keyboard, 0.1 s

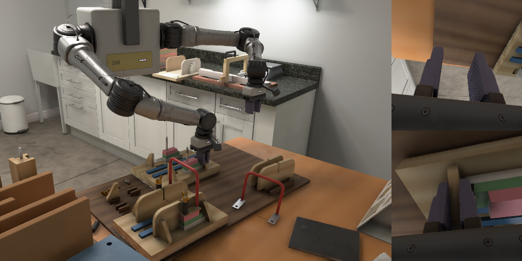R 45 621 1283, 1 100 0, -76 1 -65, 11. L 254 450 1432, 0 100 0, -75 0 -66, 33. Base. Camera 698, 1 36 93, 100 -3 0

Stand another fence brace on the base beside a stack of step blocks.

R> z15
